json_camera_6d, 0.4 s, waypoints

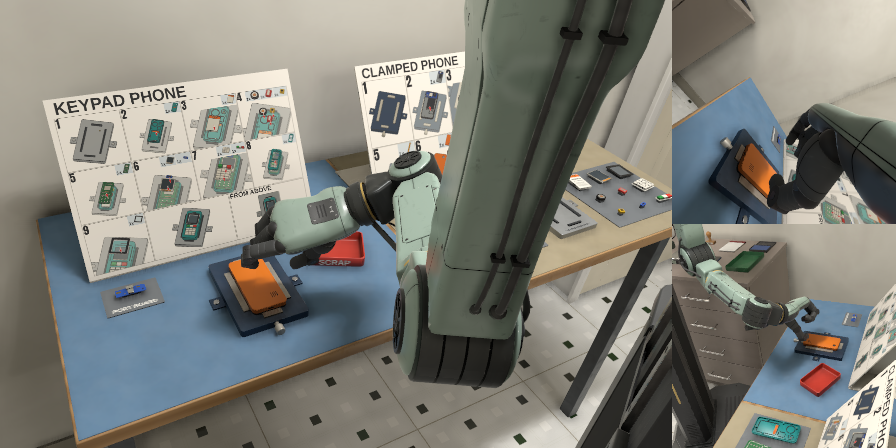R -99 63 895, -52 47 71, -82 -2 -58, 36, tips 21 18 136, 20 94 137, 8 53 90, -13 48 80. Camera 682, 7 -80 -60
{"arm": {"position": [-0.099, 0.063, 0.895], "rotation": [0.255, 0.881, -0.399, -0.817, -0.024, -0.576], "gripper": 0.036, "thumb": [0.021, 0.018, 0.136], "index": [0.020, 0.094, 0.137], "middle": [0.008, 0.053, 0.090], "ring": [-0.013, 0.048, 0.080]}}

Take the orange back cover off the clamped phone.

{"arm": {"position": [-0.104, 0.088, 0.900], "rotation": [0.428, 0.598, -0.678, -0.879, 0.102, -0.466], "gripper": 0.036, "thumb": [0.020, 0.019, 0.137], "index": [0.020, 0.094, 0.137], "middle": [0.008, 0.053, 0.090], "ring": [-0.013, 0.048, 0.080]}}
